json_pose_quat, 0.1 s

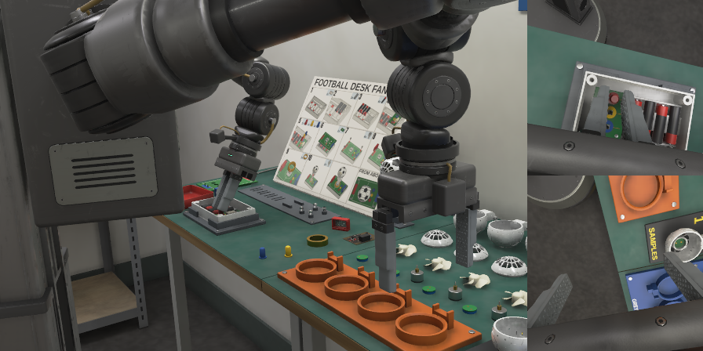R 410 -241 151, 0 0 -100, 93 37 0, 110. L 212 442 47, -46 -18 -87, -37 93 0, 16. Base. Camera 132 -942 469, 12 96 -25, 99 -14 -6
{"right": {"position": [0.410, -0.241, 0.151], "rotation": [0.000, 0.563, 0.827, -0.002], "gripper": 0.110}, "left": {"position": [0.212, 0.442, 0.047], "rotation": [0.253, 0.180, -0.949, 0.048], "gripper": 0.016}, "base": [0.000, 0.000, 0.000]}

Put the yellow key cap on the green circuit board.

{"left": {"position": [0.211, 0.442, 0.055]}}
